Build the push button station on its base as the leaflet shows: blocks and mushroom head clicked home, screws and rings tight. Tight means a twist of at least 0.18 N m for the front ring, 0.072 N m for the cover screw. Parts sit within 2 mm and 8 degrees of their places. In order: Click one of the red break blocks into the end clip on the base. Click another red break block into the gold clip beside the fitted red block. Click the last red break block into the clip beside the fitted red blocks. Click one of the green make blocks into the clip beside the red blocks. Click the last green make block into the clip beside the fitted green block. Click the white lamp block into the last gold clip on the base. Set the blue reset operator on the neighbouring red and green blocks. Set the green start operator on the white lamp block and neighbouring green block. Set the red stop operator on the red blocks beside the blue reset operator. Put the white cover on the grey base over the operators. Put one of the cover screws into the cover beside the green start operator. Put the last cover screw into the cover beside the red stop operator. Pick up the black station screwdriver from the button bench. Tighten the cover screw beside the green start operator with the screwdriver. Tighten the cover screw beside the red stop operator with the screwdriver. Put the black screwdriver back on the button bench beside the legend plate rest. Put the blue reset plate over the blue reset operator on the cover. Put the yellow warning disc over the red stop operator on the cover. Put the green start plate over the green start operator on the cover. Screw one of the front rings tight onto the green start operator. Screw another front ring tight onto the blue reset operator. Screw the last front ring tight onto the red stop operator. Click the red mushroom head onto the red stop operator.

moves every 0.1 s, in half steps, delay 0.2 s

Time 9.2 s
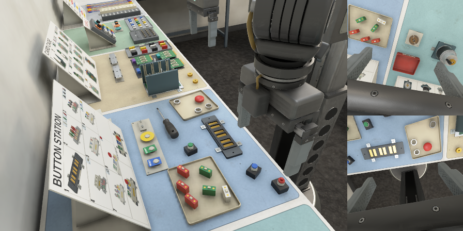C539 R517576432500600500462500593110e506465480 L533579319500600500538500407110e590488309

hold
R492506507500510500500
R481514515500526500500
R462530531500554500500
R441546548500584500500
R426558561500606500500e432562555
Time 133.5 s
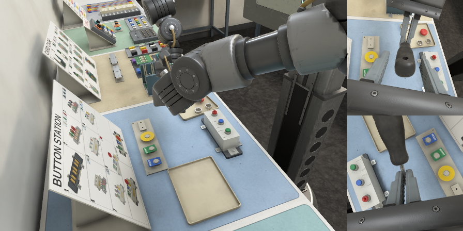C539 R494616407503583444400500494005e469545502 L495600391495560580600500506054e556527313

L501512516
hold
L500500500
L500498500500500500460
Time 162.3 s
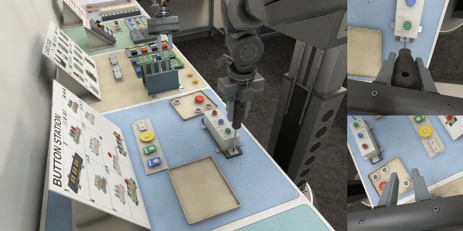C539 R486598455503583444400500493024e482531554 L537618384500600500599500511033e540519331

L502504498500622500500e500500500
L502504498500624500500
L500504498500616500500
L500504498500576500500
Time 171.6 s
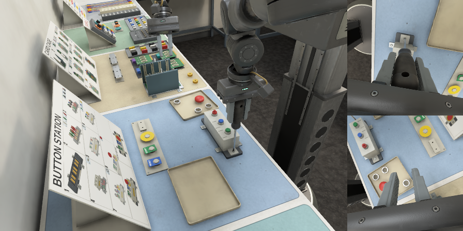C539 R486599455503583444400500493024e482531554 L537618383500600500404500473033e540518331

L498504500500588500500e498498500
L498504500500610502500
L498504500500614502500
L498504502500614502500
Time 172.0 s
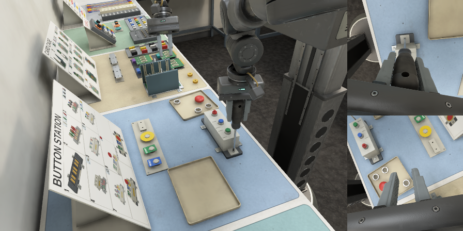C539 R486599455503583444400500493024e482531554 L537618383501600500401501511033e540518331

L498504502500612500500e498504500
L498504502500614500500
L500504502502614500500e500498500
L500504502502614502500
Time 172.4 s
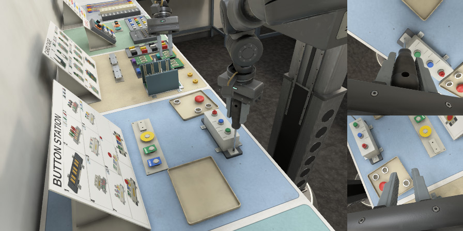C539 R486599455503583445400500493024e482531554 L537618384501600499437501578033e540518331

L502504502502612502500
L502504502500612502500
L500504502500614500500e498502500
L500504500502614500500
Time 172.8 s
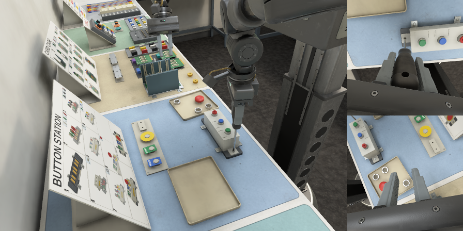C539 R486599455503583444400500493024e482531554 L537618384500600499501501600033e539518332

L502504500502612500500
L502504500502612500500e502502496
L502504500500614500500
L502504500500614500500
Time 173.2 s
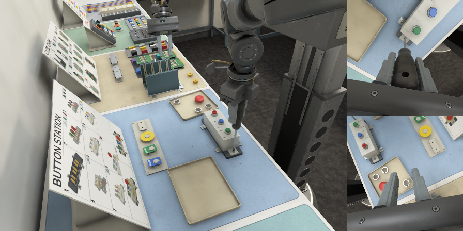C539 R486599455503583444400500493024e482531554 L537618384500600500578500563033e539519332

L502504500500614500500
L502504498500614500500e502504496
L502504498502612500500
L502504498500614500500e500500500
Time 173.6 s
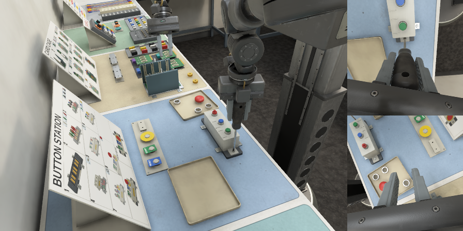C539 R486599455503583444400500493024e482531554 L538618384500600499599500489033e539519332

L500500500500484500500
hold
hold
hold
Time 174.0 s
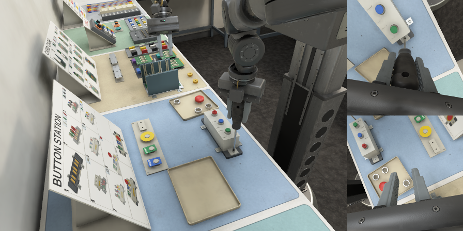C539 R486599455503583444400500493024e482531554 L538618384500600500593500462033e540518331

hold
L500498500500506500500
L502494498500512500500
L502480498500510500500
L500462500500502500500
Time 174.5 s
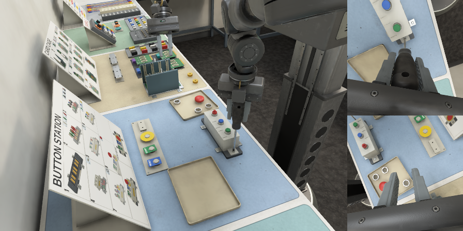C539 R486599455503583445400500493024e482531554 L538618384500600500594500466033e539518331

L498434506500486500500
L497416512500466500500
L494426522500434500500e509428519
L490450533500404500500e498446532
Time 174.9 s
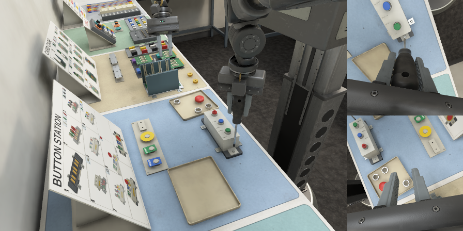C539 R486599455503583445400500493024e482531554 L538613384500600500593500464033e541512331

L489470539500390500500e488466537
L487480539500386500500e484478537
L486486537502384500500e486482535
L488492537502384500500
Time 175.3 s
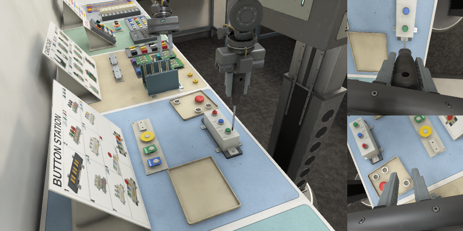C539 R486599455503583445400500493024e482532554 L536599390500600500597500524033e541500337

L488494537500384500500
L488494537500384500500
L486496537500384500500
L486498537500384500500e484496537
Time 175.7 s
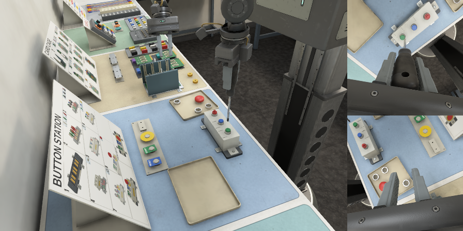C539 R486599455503583445400500493024e482531554 L533597397500600500549500587033e538498344

L489500539500386500500e483498539
L488500537500386500500e484502537
L488500537500384500500e484506535
L488500537500384500500e486506533
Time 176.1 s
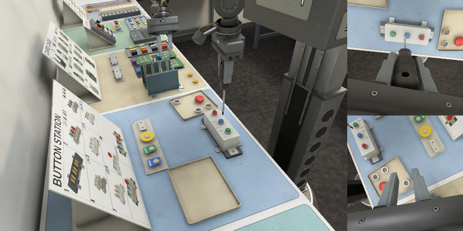C539 R486599455503583445400500493024e482531554 L530596405500600500471500596033e534497352

L488500537500384500500e486508533
L488502537502384500500e486512533
L489504539502384500500e486512533
L489506539500384500500
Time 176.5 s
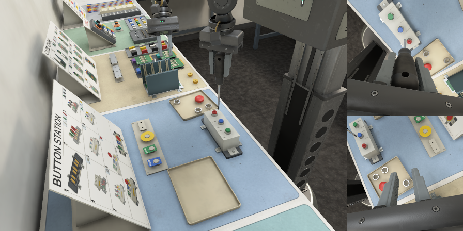C539 R486599455503583445400500493024e482532554 L528596413500600500410500544033e531499359

L486506537500386500500
L486510537500384500500
L488518537500386500500
L490528533500392500500e484532533
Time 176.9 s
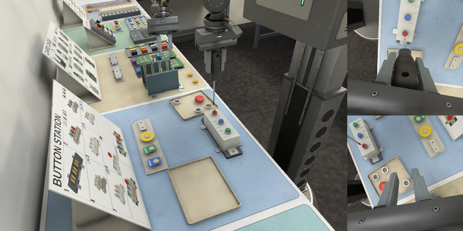C539 R486599455503583445400500493024e482531554 L525597421500600500406500465033e528502365

L494548524502426500500
L495566512502460502500
L498564504
L500550498500496500500
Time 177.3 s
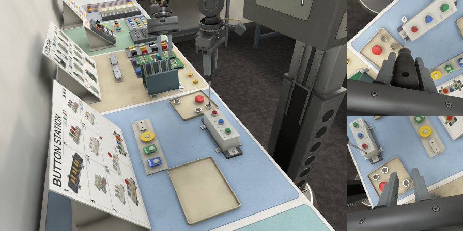C539 R486599455503583444400500493024e482531554 L523604427500600500452500413033e525509372

L502528498
hold
hold
hold
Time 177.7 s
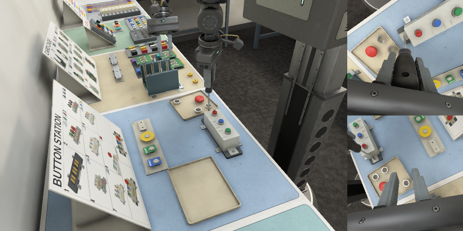C539 R486599455503583445400500493024e482531554 L522614428500600500458500409033e523518373

hold
L502502502
L502506502
L502514502
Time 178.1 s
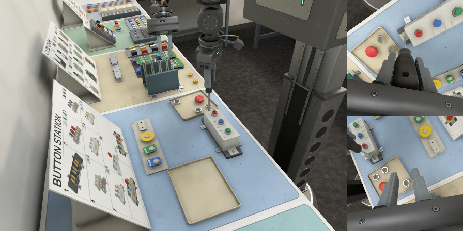C539 R486599455503583444400500493024e482531554 L522614428500600500457500410033e523518373

L502516502500508500500
L500512500500548500500e501496510
L498504500500594500500
L498504498500620500500
